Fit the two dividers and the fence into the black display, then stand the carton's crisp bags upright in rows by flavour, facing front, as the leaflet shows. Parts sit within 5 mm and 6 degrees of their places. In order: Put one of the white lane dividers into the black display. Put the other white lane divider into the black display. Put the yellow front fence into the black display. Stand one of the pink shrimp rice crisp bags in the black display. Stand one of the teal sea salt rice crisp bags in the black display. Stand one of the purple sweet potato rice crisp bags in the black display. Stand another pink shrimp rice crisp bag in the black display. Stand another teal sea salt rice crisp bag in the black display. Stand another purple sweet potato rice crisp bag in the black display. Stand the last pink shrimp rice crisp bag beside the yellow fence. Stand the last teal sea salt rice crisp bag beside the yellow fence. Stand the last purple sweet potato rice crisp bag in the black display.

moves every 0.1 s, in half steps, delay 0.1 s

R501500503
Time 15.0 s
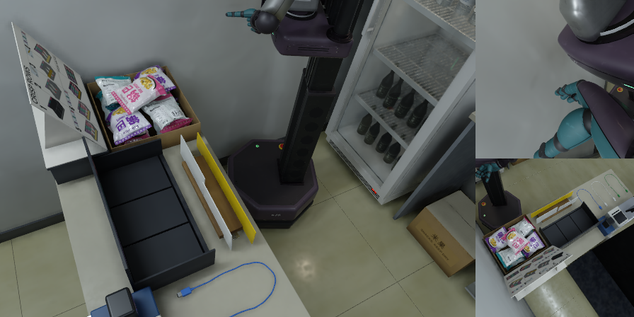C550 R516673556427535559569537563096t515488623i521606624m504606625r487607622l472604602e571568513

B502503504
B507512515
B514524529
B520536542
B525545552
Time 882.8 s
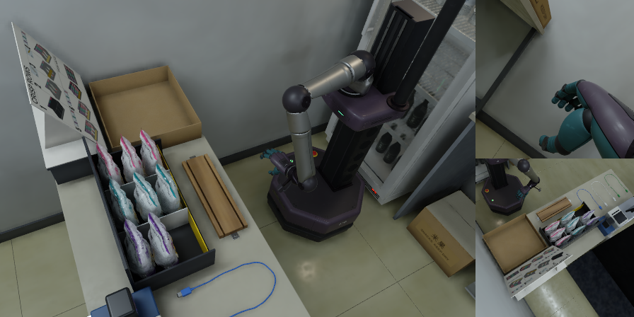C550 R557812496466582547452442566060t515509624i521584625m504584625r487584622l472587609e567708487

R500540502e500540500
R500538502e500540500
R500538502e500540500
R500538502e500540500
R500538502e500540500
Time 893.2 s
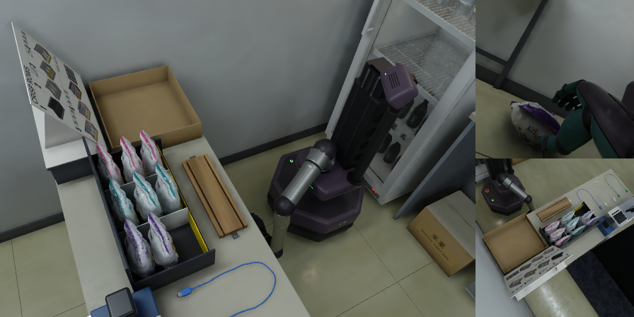C550 R547956503443556561477419553060t515509624i521585625m504585625r487585622l472587609e584865477

R470510528i500499500m500499500
R474508526
R483506517
hold
hold
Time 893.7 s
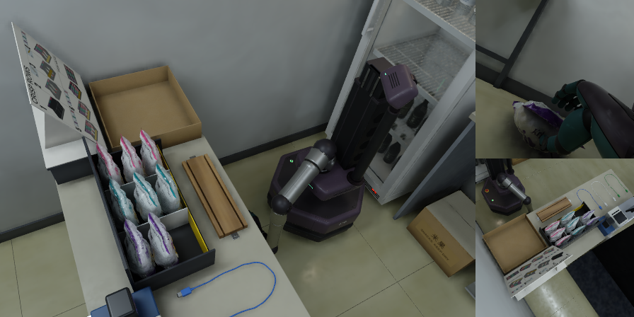C550 R542958509443556560477419553059t515510624i521584625m504584625r487584622l472586609e581866480

Rt500506500i500494500m500494500r500494500l500494500
Rt500512500i500488500m500488500r500488500l500488500
Rt500512500i500488500m500488500r500488500l500489500
Rt500511500i500488500m500488500r500487500l500489500
Rt500510500i500488500m500488500r500487500l500488500
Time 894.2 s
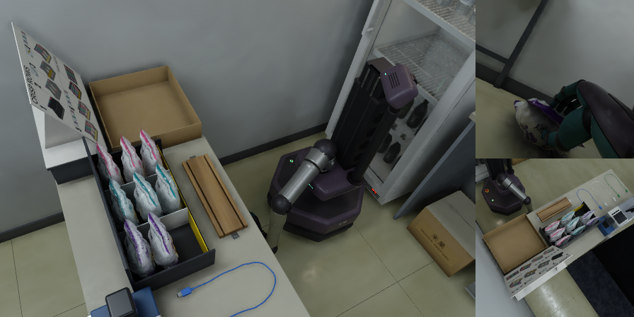C550 R542958509443556560477419553038t515520624i521573625m504572625r487573622l472575609e581866481

Rt500510500i500488500m500488500r500487500l500488500
Rt500511500i500494500m500494500r500494499l500495500
Rt500508500i500494500m500494500r500496499l500496500
Rt500506498i500495499m500498499r500494500l500494500
Rt501509497i500491498m500495499r500492500l500492500
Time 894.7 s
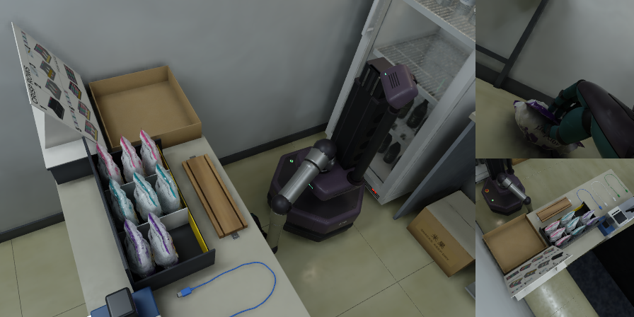C550 R542958509443556560477419553019t515529625i521563626m504561626r487561621l472563610e581866480

Rt501510497i499492498m500495499r500493500l500492500
Rm500496499
hold
Ri500496499
Rr501498499
hold
Ri500496499m500498500
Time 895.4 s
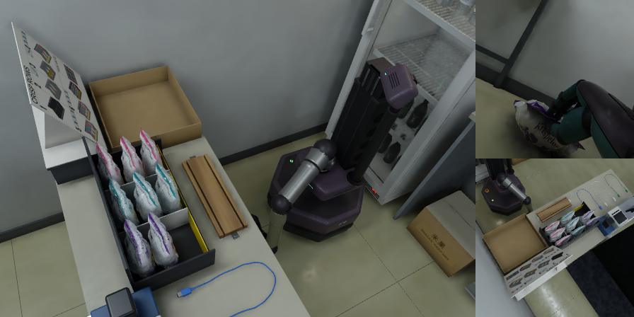C550 R542958509443556560477419553008t516534624i521557625m504556625r487554622l472554610e581866480

Rr500498500
hold
Rt500506499i500495499r500497500l500499500
Rt500505499i500496499
Rt500503500
Rr500498499l500499500
Rt500503500i500497499
Rr500498499l500499500
Rt500504499m500499500
Rr500498500l500499500
hold
